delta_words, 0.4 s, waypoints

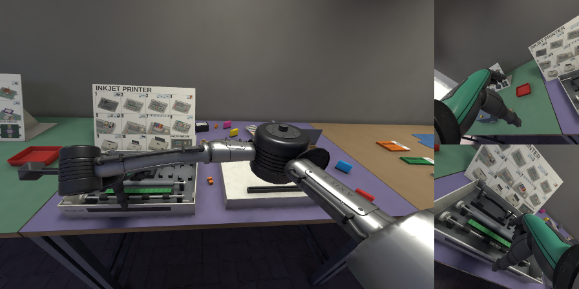R -220 355 301, -1 99 13, -6 -13 99, 70, tips 15 -12 123, 16 102 125, 6 44 74, -10 40 66, -21 39 60. L -520 67 205, -12 94 32, 32 34 -89, 96, tips 15 12 123, 21 -106 124, 4 -106 125, -13 -107 122, -28 -104 102. Base. Camera 441, 3 55 83, 100 -6 0

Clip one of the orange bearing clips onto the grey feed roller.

R right 90 away 40 tipnear 3 ccw 8 close 25t500520501i499488500m500500502r500500499l500500500 L right 0 tipnear 1 tipright 1 B500500500
